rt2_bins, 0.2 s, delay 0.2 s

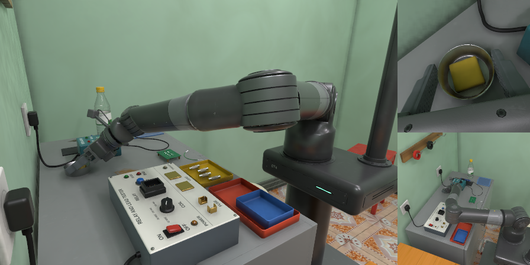R 723 -291 29, 72 -39 -58, -47 -88 0, 70. Camera 765 473 329, -50 -82 -29, -85 52 0

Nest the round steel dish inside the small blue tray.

0 115 145 152 128 128 126 109
